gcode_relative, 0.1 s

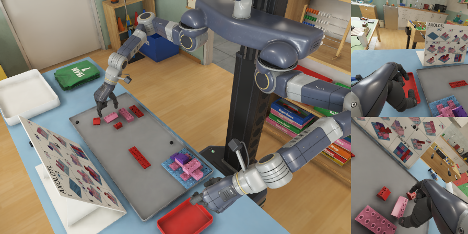R 500 -345 840, 0 0 -100, 99 10 0, 49, tips 15 3 124, 15 90 125, 6 44 74, -10 40 66, -22 39 59. L 513 303 950, -4 -68 -73, -99 -5 10, 15, tips 17 -26 107, 17 -67 108, 6 -44 74, -10 -40 66, -22 -39 59. Base. Camera 831 625 1649, -45 -60 -67, -78 63 -4

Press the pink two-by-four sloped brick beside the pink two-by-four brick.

T1 G91 G1 X0.2 Y-0.7 Z-5.6 A0.0 B0.0 C0.0 S48.0
T2 G91 G1 X0.0 Y0.0 Z0.0 A0.0 B0.0 C0.0 S15.0
